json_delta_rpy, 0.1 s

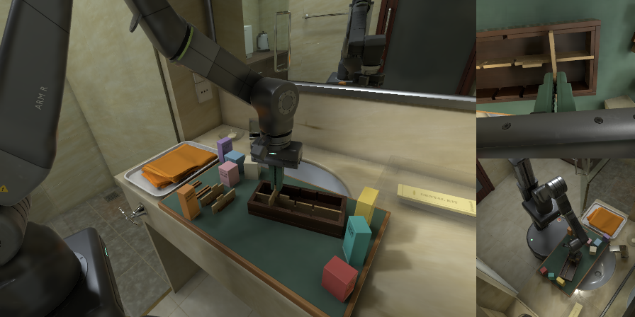R 582 -102 85, 0 0 -100, -47 88 0, 3. Camera 252 -449 463, 46 72 -52, 80 -59 -10

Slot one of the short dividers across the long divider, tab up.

{"arm": {"position": {"x": -0.3, "y": -0.8, "z": -2.8}, "grip": 0.00}}
